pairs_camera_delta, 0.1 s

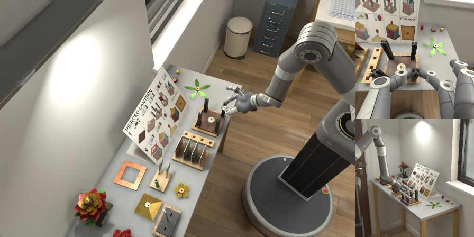R 252 -69 1413, -62 8 78, 44 -79 43, 10, tips 0 -17 175, 30 95 176, 0 17 177, -30 94 176. Base. Camera 2154, -3 -55 -84

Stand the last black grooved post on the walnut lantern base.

position x=+0 y=+3 z=+5 rotation rx=-0.3 ry=+0.2 rz=+0.4 grip=-10 thumb thumb_x=+0 thumb_y=+28 thumb_z=-14 index index_x=+0 index_y=+0 index_z=+0 middle middle_x=+0 middle_y=-44 middle_z=-27 ring ring_x=+0 ring_y=+0 ring_z=+0 | base forward=+0 left=+0 turn_left=+0.0
